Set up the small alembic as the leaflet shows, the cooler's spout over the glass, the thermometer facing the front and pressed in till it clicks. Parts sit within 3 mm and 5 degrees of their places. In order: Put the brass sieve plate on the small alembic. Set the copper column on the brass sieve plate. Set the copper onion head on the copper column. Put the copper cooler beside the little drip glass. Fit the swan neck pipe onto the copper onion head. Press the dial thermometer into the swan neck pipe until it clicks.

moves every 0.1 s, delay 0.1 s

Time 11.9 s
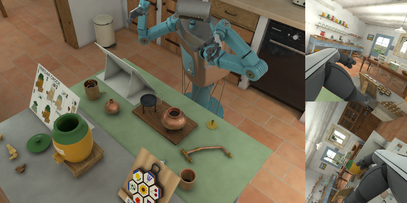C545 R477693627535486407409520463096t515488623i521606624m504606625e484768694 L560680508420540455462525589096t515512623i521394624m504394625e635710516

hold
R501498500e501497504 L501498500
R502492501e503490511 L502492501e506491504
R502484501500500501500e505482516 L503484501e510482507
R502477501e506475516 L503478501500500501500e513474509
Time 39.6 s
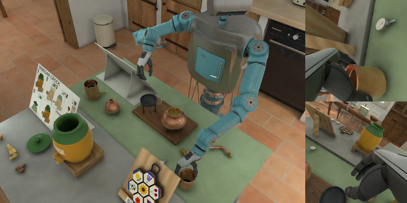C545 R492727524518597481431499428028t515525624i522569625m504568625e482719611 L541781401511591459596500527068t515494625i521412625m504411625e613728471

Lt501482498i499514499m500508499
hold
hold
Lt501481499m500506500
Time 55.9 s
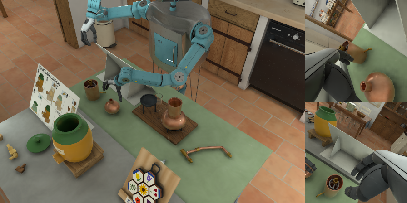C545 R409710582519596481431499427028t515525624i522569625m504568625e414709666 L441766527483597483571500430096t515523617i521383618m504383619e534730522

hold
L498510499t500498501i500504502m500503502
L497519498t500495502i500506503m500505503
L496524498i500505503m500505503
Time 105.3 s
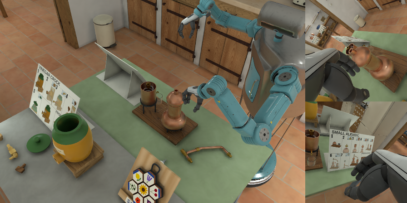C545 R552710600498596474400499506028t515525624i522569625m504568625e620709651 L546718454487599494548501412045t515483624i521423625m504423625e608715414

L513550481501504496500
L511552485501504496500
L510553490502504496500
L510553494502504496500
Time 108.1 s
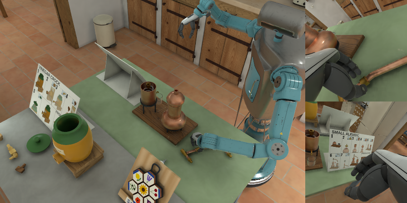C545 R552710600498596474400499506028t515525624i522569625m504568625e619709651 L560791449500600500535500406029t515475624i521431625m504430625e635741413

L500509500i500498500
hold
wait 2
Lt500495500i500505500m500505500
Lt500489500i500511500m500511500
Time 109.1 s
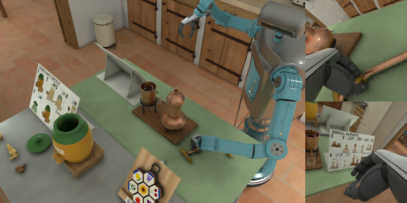C545 R552710600498596474400499506028t515525624i522569625m504568625e619709651 L560794449500600500535500406017t515470625i521437626m504440625e635741413

Lt502477491i499516494m500506497
hold
Li499518494m500506498
hold
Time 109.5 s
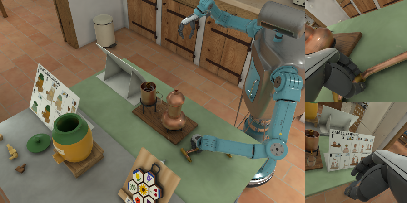C545 R552710600498596474400499506028t515525624i522569625m504568625e619709651 L560794449500600500535500406013t515467623i521438625m504440624e635741413

hold
Lt503479492
hold
L500498500
L500488500
L500474500500499501500
L499460500503495502500
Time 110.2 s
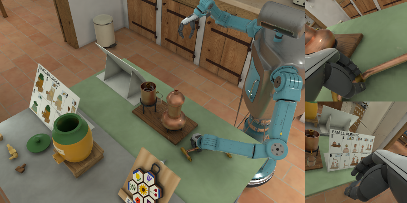C545 R552710600498596474400499506028t515525624i522569625m504568625e619709651 L560789449499600500535500406013t515467623i521438625m504440624e635740412

L499452500507490504500
L498448500508486506500
L498448501509485507500
L497448502509485508500e517493492
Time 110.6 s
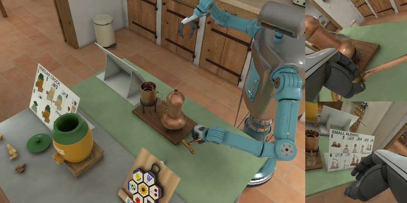C545 R552710600498596474400499506028t515525624i522569625m504568625e620709651 L559768450490599510551513415013t515467623i521438625m504440624e641734406

L496450502509485508500
L495450504509485509500
L494451505508485509500
L493452506507485510500
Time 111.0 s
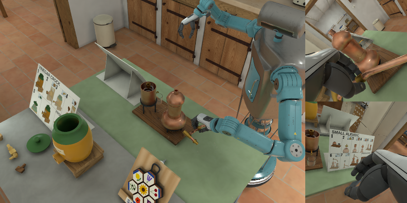C545 R552710600498596474400499506028t515525624i522569625m504568625e619709651 L557749451477596517563529428013t515467623i521438625m504440624e646733405

L491452508507485510500
L489453509506485511500
L488454510506485511500
L487456512505485512500e482499503
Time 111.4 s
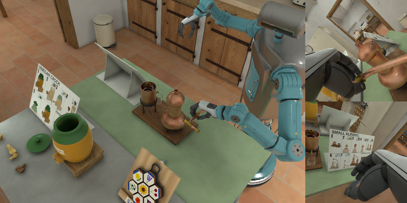C545 R552710600498596474400499506028t515525624i522569625m504568625e619709651 L552726455456588518572546449013t515467623i521438625m504440624e644731404

L485457514505485512500
L483458516504485512500
L482460517503485512500
L481462518503486513500e457503519
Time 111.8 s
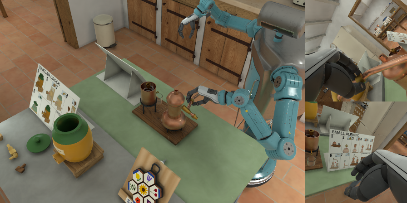C545 R552710600498597474400499506028t515525624i522569625m504568625e619709651 L544709461439578511572561468013t515468623i521438625m504440624e631729406

L481463519502486513500
L480464520501485513500
L481464521501485514500
L482465521500486514500
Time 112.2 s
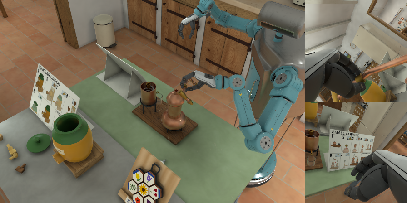C545 R552710600498597474400499506028t515525624i522569625m504568625e619709651 L536695468426567500566573482013t515468623i521438625m504440624e616731415

L484466521499486513500
L487467521498485513500
L489469522498485514500
L491474523497486514500
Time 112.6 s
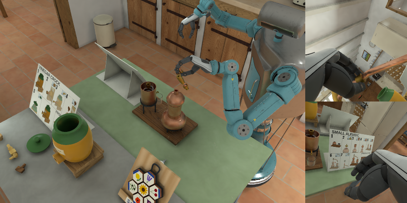C545 R552710600498597474400499506028t515525624i522569625m504568625e619709651 L529680476416552482553584494013t515468623i521438625m504440624e598729432

L492481524497486513500
L492495526496486512500
L491509527495486512500
L490522525495485512500e499512525
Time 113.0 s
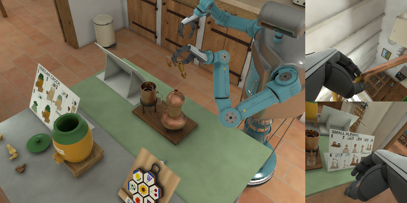C545 R552710600498597474400499506028t515525624i522569625m504568625e619709651 L525675487414532460536593499013t515468623i521438625m504440624e589728451

L489531523494485512500e502513522
L488536521493486512500e503514521
L488539519493486511500e503513523
L489540516492486511500
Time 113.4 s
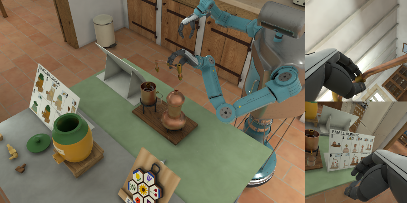C545 R552710600498597474400499506028t515525624i522569625m504568625e619709651 L520689496421514440520598496013t515468623i521438625m504440624e590734461

L491539514492487510500
L494534510494491506500
L496526506497496503500
L498514502
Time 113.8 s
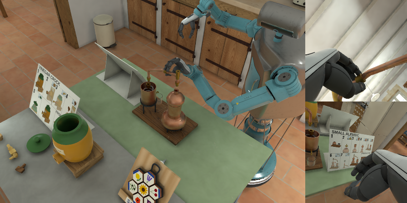C545 R552710600498597474400499506028t515525624i522569625m504568625e619709651 L518703500429500429511599489013t515468623i521438625m504440624e592737468

L499505500
hold
hold
L500499500500499500500
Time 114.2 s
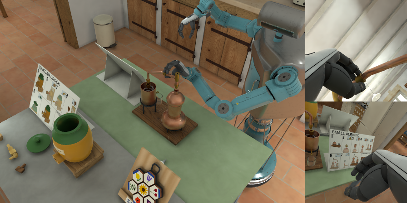C545 R552710600498596474400499506028t515525624i522569625m504568625e619709651 L517704500429500429511599489013t515468623i521438625m504440624e592738469

hold
hold
L501501500501500500500
L501503500502500500500
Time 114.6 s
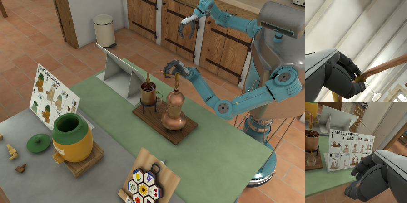C545 R552710600498596474400499506028t515525624i522569625m504568625e619709651 L518704500430500429511599490013t515468623i521438625m504440624e592738469

L501505500503500500500
L500506500
L500506501
L500506501501500500500
